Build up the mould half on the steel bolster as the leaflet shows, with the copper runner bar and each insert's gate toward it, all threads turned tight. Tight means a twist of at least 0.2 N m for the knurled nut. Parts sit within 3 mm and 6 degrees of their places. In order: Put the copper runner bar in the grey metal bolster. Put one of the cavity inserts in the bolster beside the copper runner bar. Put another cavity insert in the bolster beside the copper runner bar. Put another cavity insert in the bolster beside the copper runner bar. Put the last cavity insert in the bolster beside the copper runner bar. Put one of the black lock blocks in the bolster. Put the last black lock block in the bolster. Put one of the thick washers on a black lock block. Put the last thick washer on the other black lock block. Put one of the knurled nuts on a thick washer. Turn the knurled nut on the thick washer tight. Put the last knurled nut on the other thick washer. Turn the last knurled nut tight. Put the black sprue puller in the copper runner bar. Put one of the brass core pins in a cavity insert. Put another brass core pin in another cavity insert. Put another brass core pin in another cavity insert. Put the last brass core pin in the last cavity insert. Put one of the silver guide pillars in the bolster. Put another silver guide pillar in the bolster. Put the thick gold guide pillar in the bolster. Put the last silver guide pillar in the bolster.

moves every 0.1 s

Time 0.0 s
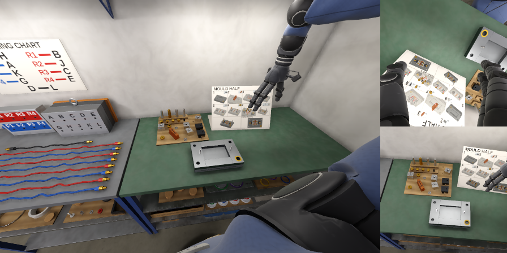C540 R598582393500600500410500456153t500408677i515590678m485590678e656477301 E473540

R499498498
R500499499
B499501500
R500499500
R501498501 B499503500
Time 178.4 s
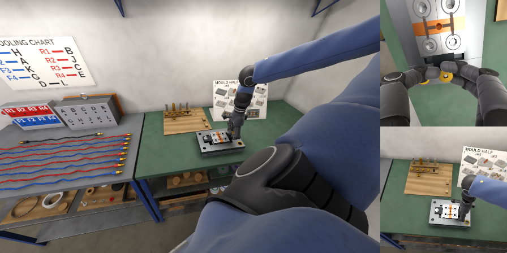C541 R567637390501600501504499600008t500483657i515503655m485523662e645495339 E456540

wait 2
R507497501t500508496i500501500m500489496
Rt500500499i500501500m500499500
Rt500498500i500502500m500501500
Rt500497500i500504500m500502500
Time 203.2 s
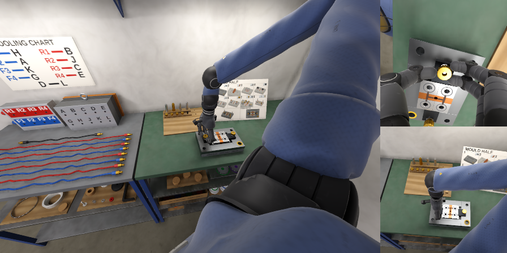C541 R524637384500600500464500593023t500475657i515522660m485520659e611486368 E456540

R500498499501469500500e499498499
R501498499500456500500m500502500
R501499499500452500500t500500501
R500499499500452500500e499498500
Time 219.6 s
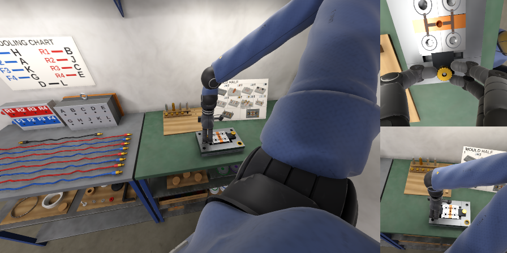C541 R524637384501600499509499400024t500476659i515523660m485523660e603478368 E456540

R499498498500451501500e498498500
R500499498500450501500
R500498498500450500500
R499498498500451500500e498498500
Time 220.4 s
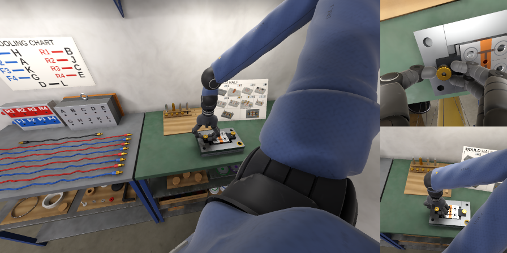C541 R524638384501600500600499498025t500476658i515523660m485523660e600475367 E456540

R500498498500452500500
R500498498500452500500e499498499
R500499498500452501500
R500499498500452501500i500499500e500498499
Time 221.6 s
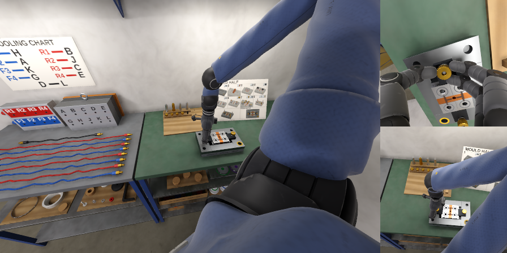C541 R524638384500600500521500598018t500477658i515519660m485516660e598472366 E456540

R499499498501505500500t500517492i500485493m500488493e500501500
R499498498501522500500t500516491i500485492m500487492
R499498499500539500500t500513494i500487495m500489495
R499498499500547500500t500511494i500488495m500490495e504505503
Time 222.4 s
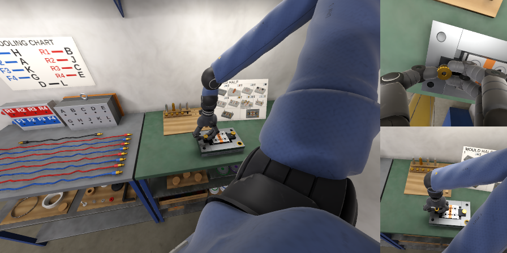C541 R524638384500600500597500525014t500479658i515517660m485515659e599474367 E456540

R500498500501549500500
R500498500500549499500
R500498500500548500500e504506502
R500498500500548500500
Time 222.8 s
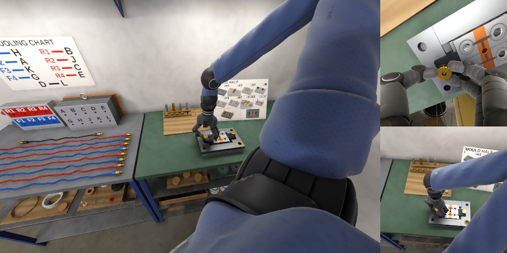C541 R524638384501600500593499464014t500479658i515517660m485515659e600476367 E456540

R501498500500549500500
R501498500500549500500e506506501
R501498500500549499500
R502498500500548499500
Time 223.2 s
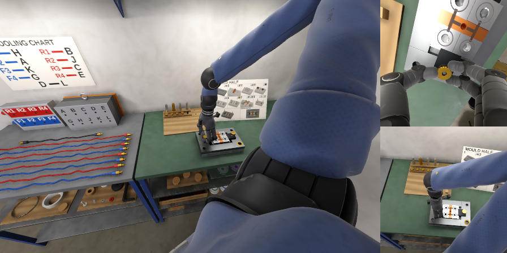C541 R524638384501600499538499408014t500479658i515517660m485515659e602477368 E456540

R502498500500548500500
R502498499501549500500e508507500
R502498499501549500500
R502498499500548500500
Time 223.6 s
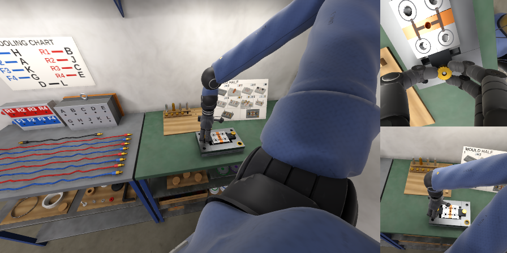C541 R524638384500600500468500405014t500479658i515517660m485515659e604480368 E456540

R502498499500549500500e507507500
R502498498500549499500
R502498498500548499500
R502498498500549500500e509507499
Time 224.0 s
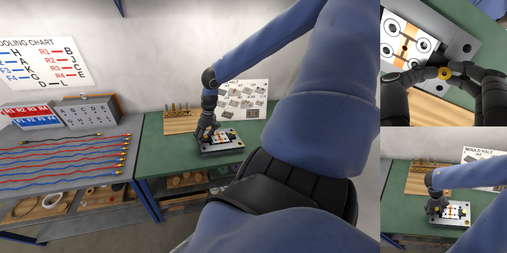C541 R525638384501600499414500449014t500479658i515517660m485515659e606482368 E456540

R502498498501549500500
R501498497501549500500
R501498497500550500500
R501498497500549500500e506506500
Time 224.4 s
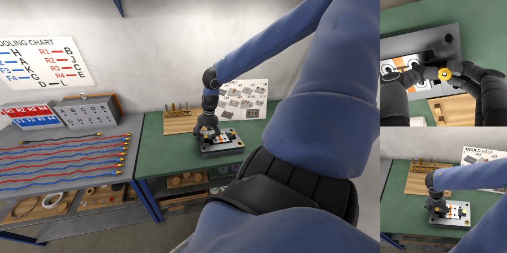C541 R524638383500600499402500518014t500480658i515514660m485518660e609484368 E456540

R500498499500549499500t500508496i500494497m500492497
R500498501500550499500t500499501i500503501m500496500
R501498501500544500500t500498500i500506501m500497499
R502499501500526500500t500497500i500507501m500498499e505504499
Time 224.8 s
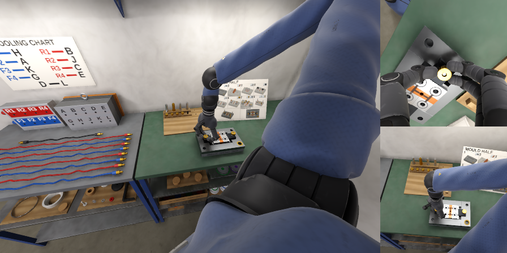C541 R524637384500600500432500573018t500478658i515517660m485519661e610485369 E456540

R502499500500509500500t500496499i500506500m500501498
hold
Ri500503500
R500499498500494500500t500501500
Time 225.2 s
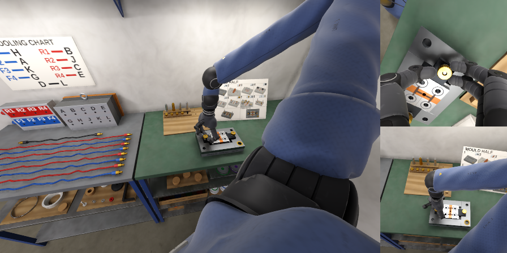C541 R525637384500600500434500575024t500474657i515521660m485520659e610485368 E456540

R500499499500476500500i500501500
R500498500500459500500i500501500m500502501e500499500
R500497500500452500500t500501501
R500497500500452500500e498497499
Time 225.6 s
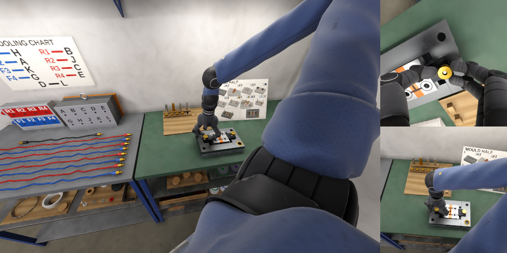C541 R525637384500600500404500526024t500476658i515522660m485522660e609484368 E456540

R499498500500452500500m500501500
R499498500500452500500e497497500
R499498499500451500500
R499498499500451500500e498497500
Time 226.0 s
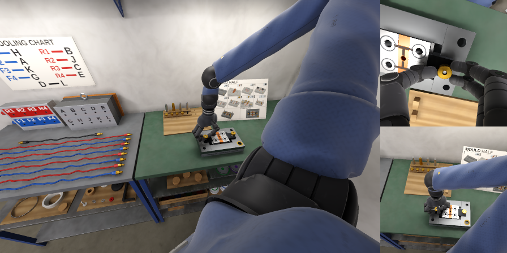C541 R524637384501600500406500465024t500476659i515523660m485522660e607482368 E456540

R499499499500452501500t500504500i500495500m500496500
R499499499500452501500t500505500m500495500e497497500
R499498498500452500500i500495500m500495500
R499498498500466500500t500499500i500500499m500495500
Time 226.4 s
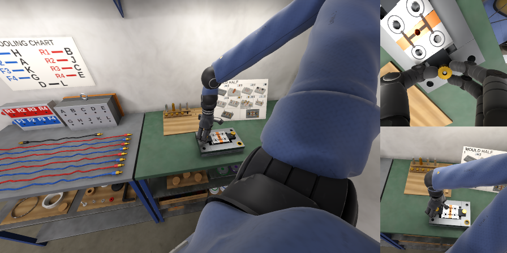C541 R524637384501600499458500409018t500479659i515520661m485518660e604479368 E456540

R499499498500485500500t500503497i500495497m500497498
Rt500511494i500490495m500493496
Rt500515491i500487494m500491494
R500498499t500513493i500490495m500492496
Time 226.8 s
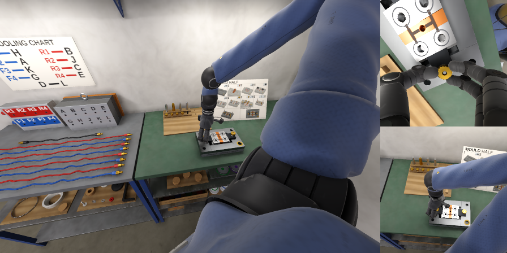C541 R524637384501600499464500407015t500480658i515518660m485516659e604480368 E456540

R500498499500510500500t500514492i500488494m500491495
R500497498500523500500t500515491i500487493m500490494
R501497498501530500500t500516491
R500497499501532500500i500488494m500489495e505504499
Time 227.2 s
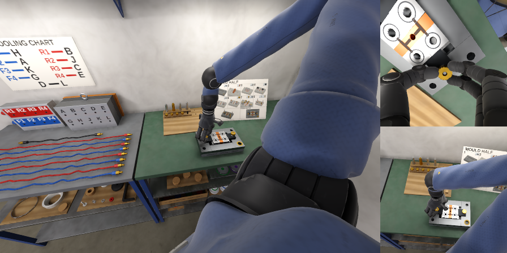C541 R524637384500600500436500423014t500480658i515517659m485517659e606481368 E456540

R500497499500533500500t500515491m500488494
R499497499500534500500m500487494
R499498500500534499500
R499498500500533499500e502503501
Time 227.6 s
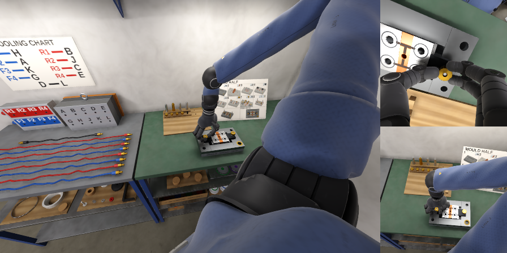C541 R525637384500600499408500461013t500481657i515514658m485519660e607482368 E456540

R498498501500534500500i500492496m500485493
R499497502500534500500t500514492i500494496m500483492
R499497502500534500500
R499498503500534499500t500516492i500494497m500480491e501502502
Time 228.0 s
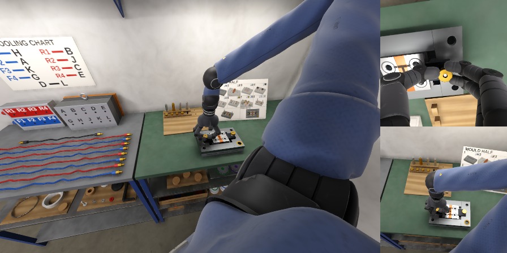C541 R525637383499600500400499508012t500482657i515510657m485521660e609484368 E456540

R499497504500534499500t500516492i500492495m500481492
R500497504500534499500
R500498504500534500500
R501498504500534500500
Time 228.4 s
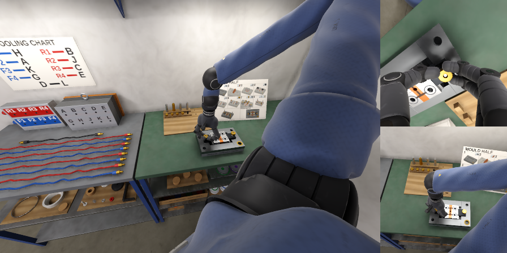C541 R525637383500600500415500553009t500482657i515506656m485522661e610485369 E456540

R501498505499534500500e504503499
R502497505499534500500
R503497505499534500500
R503497505499534500500
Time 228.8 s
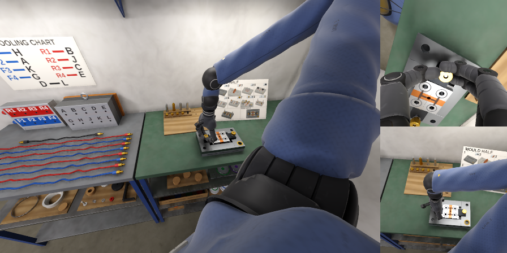C541 R524637383500600501449499586007t500483657i515501654m485523662e610485369 E456540

R504497504499525500500
Ri500503500m500479490
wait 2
Rt500510494i500502502m500486494
Rt500502499i500501500m500496499
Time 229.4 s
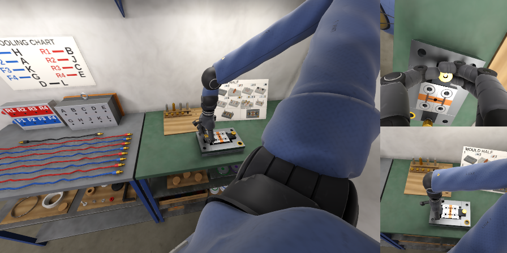C541 R524637383501600501462500593006t500482658i515500652m485523662e610486370 E456540

Rt500499500m500501500
Rt500498500i500503500m500502500
Rt500498499i500505502m500504499
R505500502t500496499i500511504m500505499
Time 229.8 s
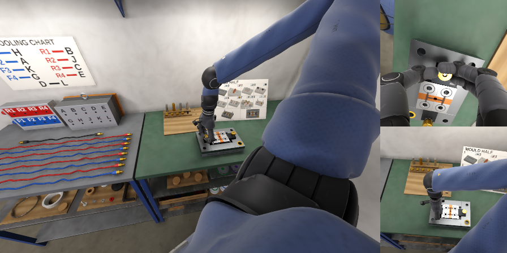C541 R524637383500600500463500593011t500479659i515499649m485525662e611486369 E456540

Rt500491499i500526508m500506498
Rt500492501i500530511m500502499
Rt500496500i500534512m500499499
Ri500533511
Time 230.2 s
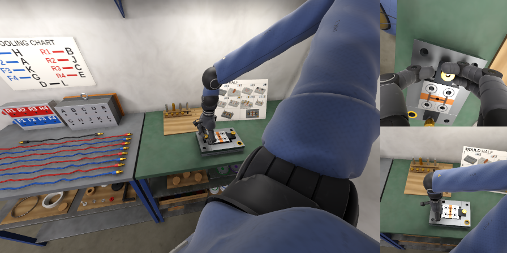C540 R524637383500600500462500593024t500471658i515506649m485529661e611486370 E456540

Rt500501500i500537512m500497499
Ri500542512
Ri500541512m500497499
R501500500499501501500i500509504m500499500
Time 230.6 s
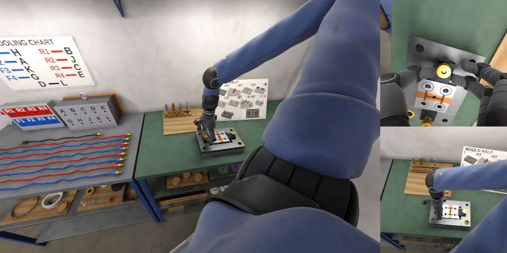C541 R525637384500600500463500593042t500472659i515547662m485526660e611486368 E456540

Ri500487500
Ri500480498
Ri500484498
hold
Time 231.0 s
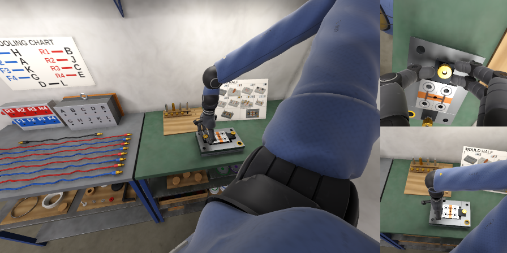C541 R525637384500600500463500593033t500472659i515528661m485526660e611486368 E456540

hold
hold
R500492498
R500485498
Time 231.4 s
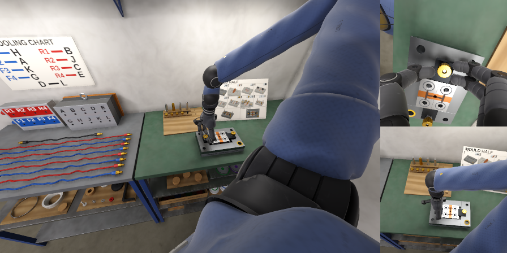C541 R525636384500600500463500593032t500472659i515526660m485526660e611486367 E456540

R500478498e503487488
R500474498
R500477499
R500484499
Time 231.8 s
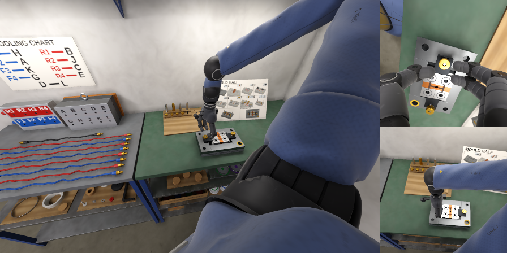C541 R525626384500600500463500593032t500472659i515526660m485526660e613479362 E456540

R500492499
R500496499
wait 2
Rm500501500
Rt500493507i500507507m500508507
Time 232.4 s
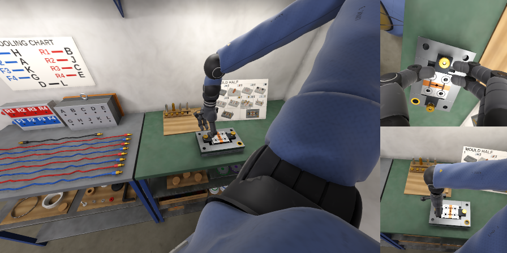C541 R525625384500600500463500593032t500472659i515526660m485526660e613478361 E456540

Rt500474518i500527517m500528517
Rt500456520i500550519m500550519
Rt500449512i500555511m500555511
hold
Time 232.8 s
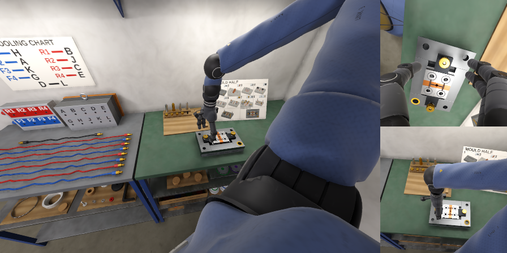C541 R525625384500600500463500593099t500440678i515561680m485562680e613478361 E456540

Rt500477497i500519497m500519497
Rt500489497
Rm500502499
R499498499t500503500i500497500m500497500
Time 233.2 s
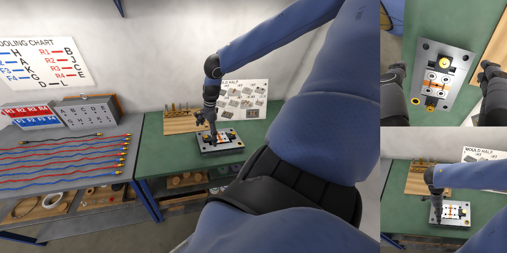C541 R525625384500600500463500593153t500409677i515590678m485590678e613478361 E456540

R497493503500495500500t500512500i500488500m500488500
R494488508500488500500m500488500
R490486516500479500500t500510499i500490499m500489499
R486487524500473500500t500507499i500490499m500489499
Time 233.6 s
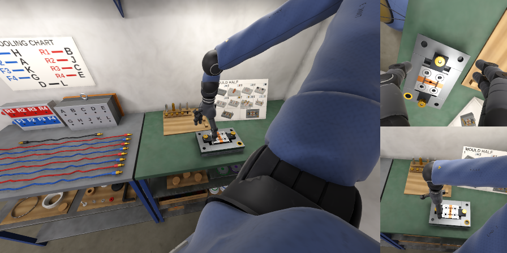C541 R522622388500600500448500586134t500421677i515578678m485577678e611476361 E456540

R484490528500470500500t500506500i500489500m500489500e478492508
R484491528500469500500t500506500i500488500m500488500
R484491528500468500500t500506500i500488500m500487500
R484492528500469500500t500507500i500488500m500488500
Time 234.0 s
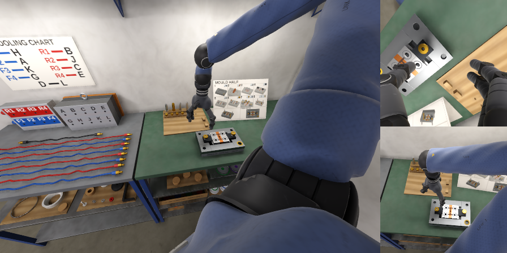C541 R517618399501600499419501559116t500428677i515566678m485565678e600471364 E456540

R484492528500469501500t500508500i500488500m500488500
R484493529500468501500t500508500i500488500m500488500e474493509
R484492529500468501500t500509500i500488500m500488500e472492508
R484493529500469501500t500509500i500488500m500488500e473496510
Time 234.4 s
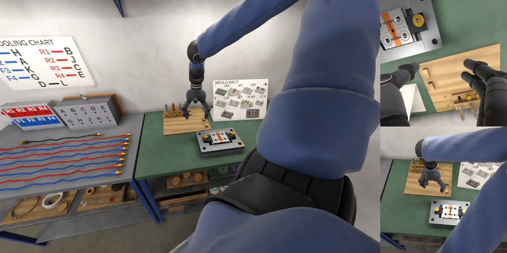C541 R509615413501600498400501510089t500438677i515550678m485549678e588467367 E456540

R485493530500469501500t500510500i500488500m500488500e485509515
R487493530500469501500t500510500i500488500m500488500e485510515
R487494530500468501500t500510500i500488500m500488500e485511516
R486494530500468501500t500511500i500488500m500488500e483510516
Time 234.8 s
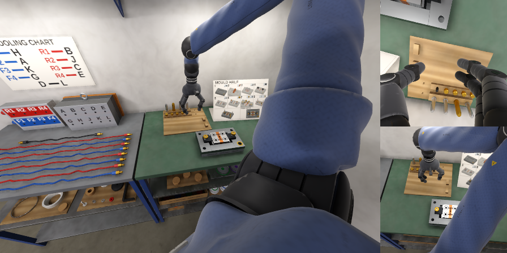C541 R503613427501600497407500464064t500450677i515536678m485535678e581470372 E456540

R487494530500469501500t500512500i500488500m500488500e480508514
R488494531500469501500t500512500i500489500m500494500e481511515
R490495531500469501500t500512500i500495500m500495500e481512515
R491497532500468501500t500513500i500496500m500496500e484515517
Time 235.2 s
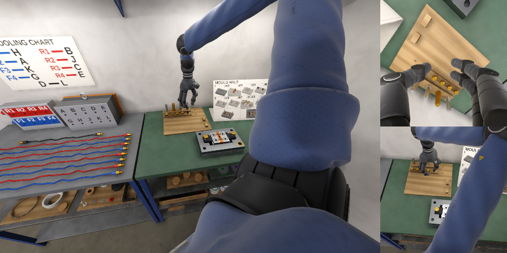C541 R498612440501600496433498426039t500464677i515524678m485525678e573473378 E456540

R494499532500468501500t500513500e479512515
R495502532500469501500t500506498i500493499m500494499e479513515
R496507530500469501500t500503500i500499500m500499500e480516516
R496513527500468502500t500507498i500495499m500495499e479517516
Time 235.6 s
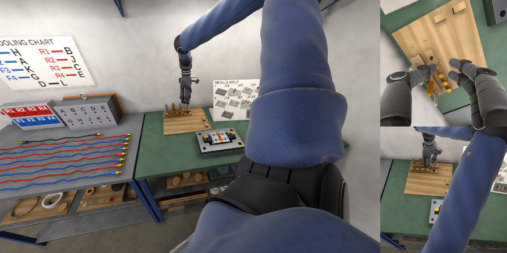C541 R496613454502600495473496404024t500474676i515520678m485520678e565477383 E456540

R497521521499468502500t500502500i500502500m500502500e483522518
R498527516500468502500t500501500e484522517
R499530510500470502500e484518514
R499529505500471502500t500499501e483514511
